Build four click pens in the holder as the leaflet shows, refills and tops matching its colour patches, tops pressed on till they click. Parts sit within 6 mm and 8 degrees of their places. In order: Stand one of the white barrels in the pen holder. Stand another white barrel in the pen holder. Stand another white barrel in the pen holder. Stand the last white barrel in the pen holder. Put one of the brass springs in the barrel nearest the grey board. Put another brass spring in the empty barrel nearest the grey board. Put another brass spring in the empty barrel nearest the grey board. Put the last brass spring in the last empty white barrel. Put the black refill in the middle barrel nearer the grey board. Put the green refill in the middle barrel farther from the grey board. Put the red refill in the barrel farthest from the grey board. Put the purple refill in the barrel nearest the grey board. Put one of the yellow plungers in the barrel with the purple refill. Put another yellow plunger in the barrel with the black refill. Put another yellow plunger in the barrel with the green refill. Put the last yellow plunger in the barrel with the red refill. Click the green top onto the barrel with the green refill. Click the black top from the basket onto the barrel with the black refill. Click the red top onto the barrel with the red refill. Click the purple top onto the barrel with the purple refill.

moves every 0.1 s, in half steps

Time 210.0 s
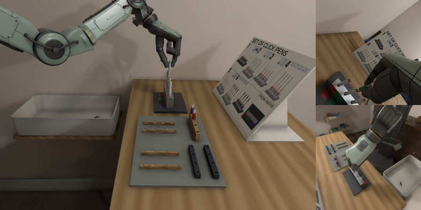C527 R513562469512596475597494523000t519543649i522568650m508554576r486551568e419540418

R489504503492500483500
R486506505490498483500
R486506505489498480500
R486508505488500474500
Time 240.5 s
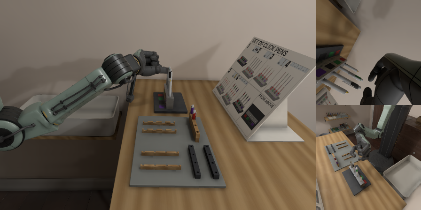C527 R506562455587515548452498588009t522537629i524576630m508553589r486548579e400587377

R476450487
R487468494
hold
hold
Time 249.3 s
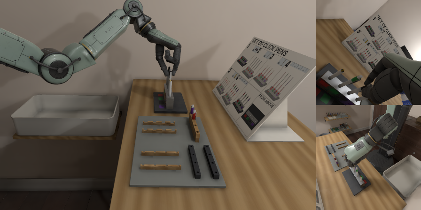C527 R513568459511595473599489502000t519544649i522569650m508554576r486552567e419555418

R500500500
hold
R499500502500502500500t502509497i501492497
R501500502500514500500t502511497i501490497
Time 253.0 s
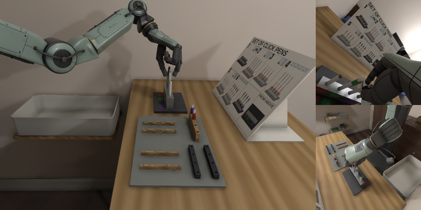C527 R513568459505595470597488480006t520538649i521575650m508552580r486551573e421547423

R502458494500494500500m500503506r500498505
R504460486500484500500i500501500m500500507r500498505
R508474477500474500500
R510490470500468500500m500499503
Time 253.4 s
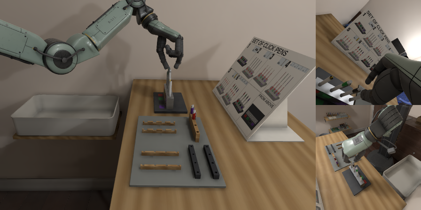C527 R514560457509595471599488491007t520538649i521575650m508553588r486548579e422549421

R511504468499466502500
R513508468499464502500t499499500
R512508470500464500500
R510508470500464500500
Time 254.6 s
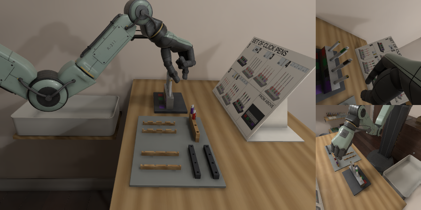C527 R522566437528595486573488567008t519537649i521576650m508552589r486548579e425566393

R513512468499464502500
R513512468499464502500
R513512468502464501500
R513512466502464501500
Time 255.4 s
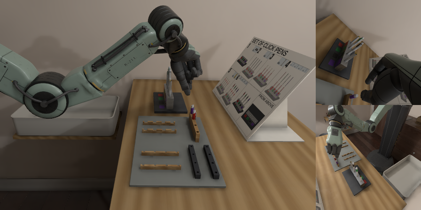C527 R528572424530595502526490596008t519537649i521576650m508552589r486548579e434561378

R513512468502464501500
R513512468502464501500
R515514469500464500500
R515516469500466500500
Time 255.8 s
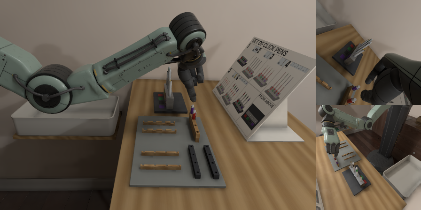C527 R531575417529595511499489599008t519537649i521576650m508552589r486548579e441554372

R514518473499470502500
R510522480499476502500
R506518487500484500500
R502508494
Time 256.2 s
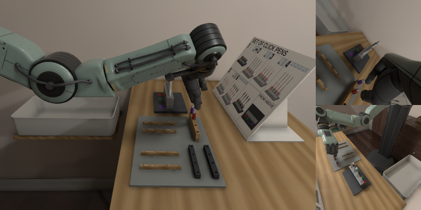C527 R533579413525595516480489597008t519537649i521576650m508552589r486548579e446546369

hold
hold
hold
R500518500
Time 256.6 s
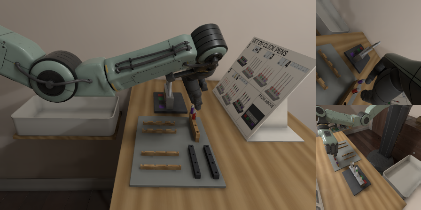C527 R533579413526595516480489597008t519537649i521576650m508552589r486548579e446546369

R500534500
R500536500
R500530500
R498526499
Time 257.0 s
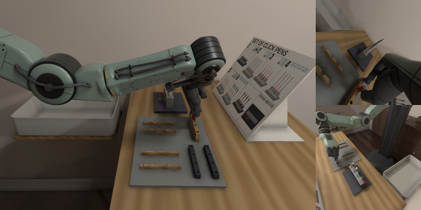C527 R533586413525595516480489597008t519537649i521576650m508552589r486548579e445547369

R500522500
R500514500
hold
hold
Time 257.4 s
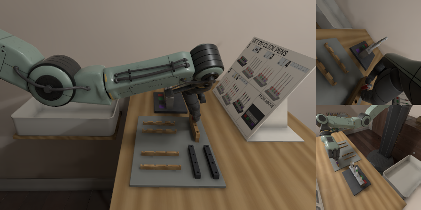C527 R533589413526595516480489597008t519537649i521576650m508552589r486548579e445548369

hold
Rt500504500i500497500
Rt500505500i500495500
Rt500505500i500495500
Rt500505500i500495500
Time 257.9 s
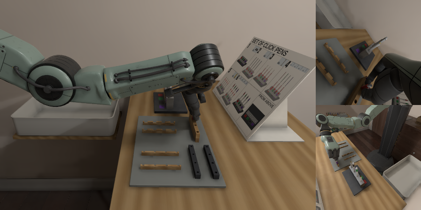C527 R533589413526595516480489597001t519541649i521571650m508552589r486548579e445548369

Rt500504500i501495500
Rt500502500
Rt501503499i501496499
Rt501507497i501493497m500500497r500500497
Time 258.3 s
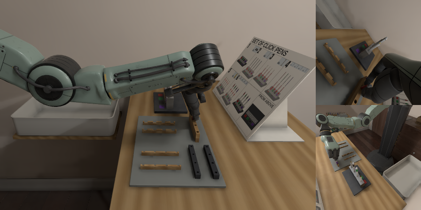C527 R533589413526595516480489597000t519543649i522569651m508552589r486548579e445548369

R500496500i501493497m500500496r500500496
R500486500t501509498i501492498
R500474500i501492498m500500496r500500497
R500466500m500500496r500500497
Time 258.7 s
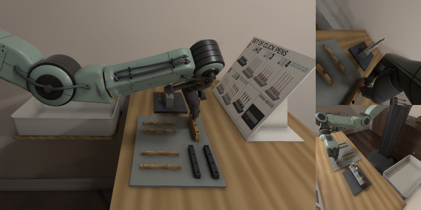C527 R533586413526595516480489597000t520544649i522568651m508553584r486548575e445548369

R500462500m500500496r500500497
R500460500m500500496r500501497
R500468500
Rm500500497r500501497
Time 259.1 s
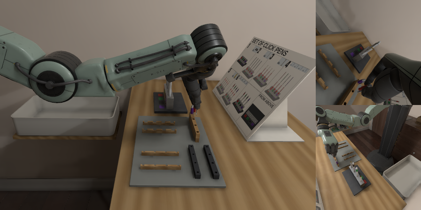C527 R533578413526595516480489597000t520544649i522568651m508553579r486549571e446546369

Rm500501497r500501497
hold
hold
R499470502500512500500r500502499
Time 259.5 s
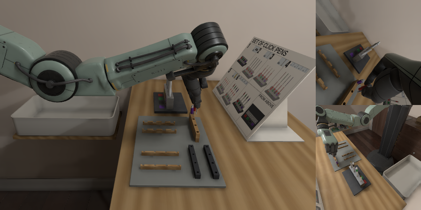C527 R533578413526595516480489597000t520544649i522568651m508554577r486550568e446545369

R498440506500522500500
R495420509500530500500
R494416515498536499500
R492420523500538500500
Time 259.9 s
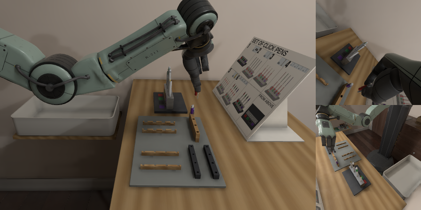C527 R533562414529595509502490599000t520544649i522568651m508554576r486552568e445548371

R490428530499536502500
R487438540499536502500
R485446548500538500500
R483456557498538499500
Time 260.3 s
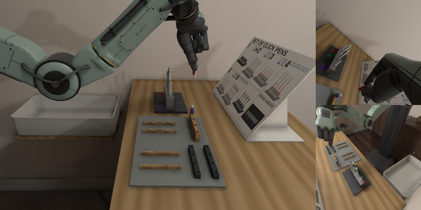C527 R530548422529596501530490595000t520544649i522568651m508554576r486552568e443549379

R481464565498536499500
R476474574500536500500
R474482580500538500500
R472490588498538499500
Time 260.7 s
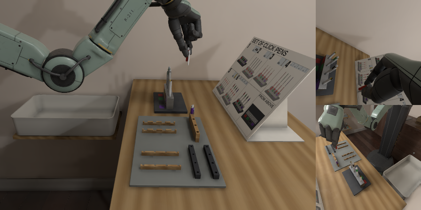C527 R525542438527596493556490582000t520544649i522568651m508554576r486552568e439549393

R471496594498536499500
R468502595498536499500
R468504595501538498500
R471508592501538498500
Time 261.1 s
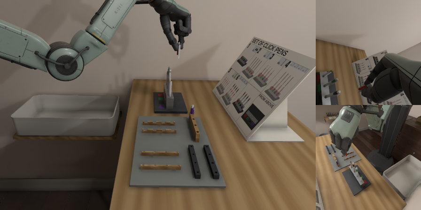C527 R519542458524596485577491563000t520544649i522568651m508554576r486552568e432547410

R473512586498536499500
R475520578498536499500
R479532569498536499500
R487554548500534500500
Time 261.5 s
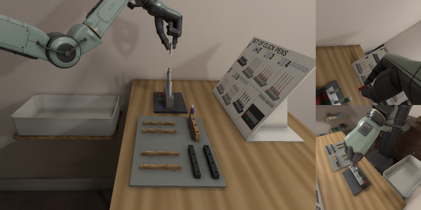C527 R513546475518596478592491539000t520544649i522568651m508554576r486552568e425542424

R493572527500530500500
R497574510500520500500
R501558502501510498500
R500532500
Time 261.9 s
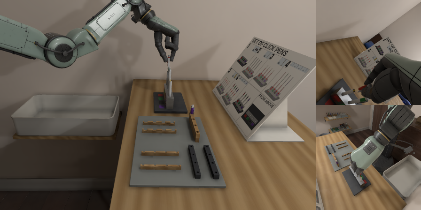C527 R512561478515596476597491523000t520544649i522568651m508554576r486552568e421545426

R500508500500500500500
hold
hold
R494508500500500485500
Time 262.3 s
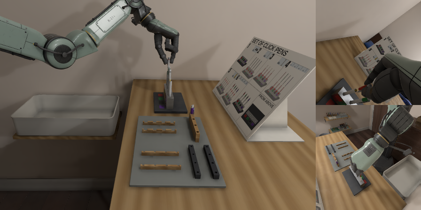C527 R512562478515596476597491523000t520544649i522568651m508554576r486552568e420545426

R488514499500500471500
R484514500501500465500
R486510498501500467500
R492510498499500479500
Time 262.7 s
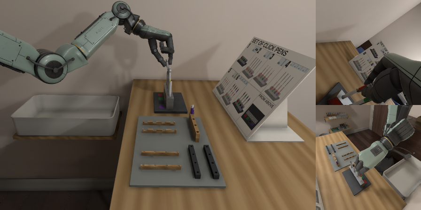C527 R510564478536590476592469523000t520544649i522568651m508554576r486552568e411558423

R498508499
R502506501
hold
R500504500
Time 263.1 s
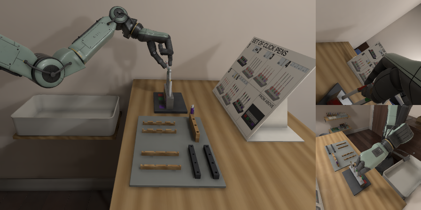C527 R510565478539589476591466523000t520544649i522568651m508554576r486552568e410560422

hold
R498502499
R498502499
R498502499
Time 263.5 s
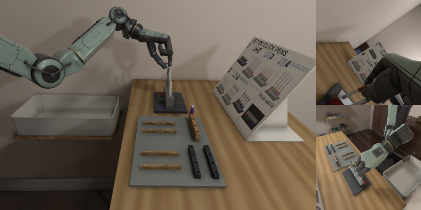C527 R510566478539589476591466523000t520544649i522568651m508554576r486552568e409560422

R498500499499500502500
R502500499499500512500
R508500500498500522500
R514498502500500525500
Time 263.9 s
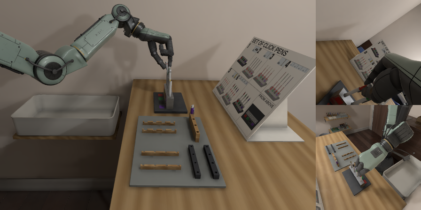C527 R510566478531592475594474523000t520544649i522568651m508554576r486552568e412557424

R515500500500500525500
R511502499500500523500
R506502500500500516500
R504500499
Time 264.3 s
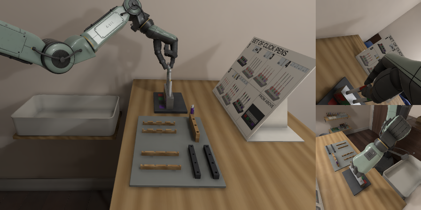C527 R512567478516595475597490523000t520544649i522568651m508554576r486552568e419548425

hold
hold
R500504500t500509497i501490497
R500510500t500511496i502488496m500500499
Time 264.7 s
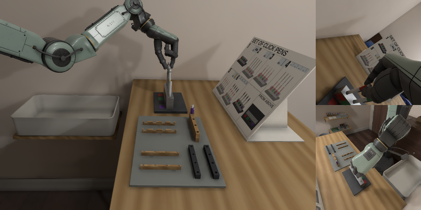C527 R512567478516595475597490523000t520544649i522568651m508554576r486552568e419548425

R500512500t501512496
R500512500502500501500
R500512500
R500514500
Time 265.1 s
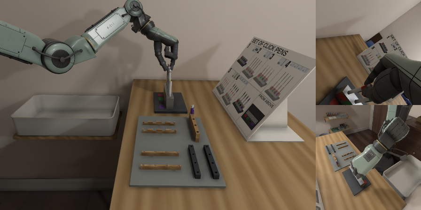C527 R512569478516596476597490523000t519545648i522568650m508554576r486552568e419548425

hold
hold
R500506500
R500502500
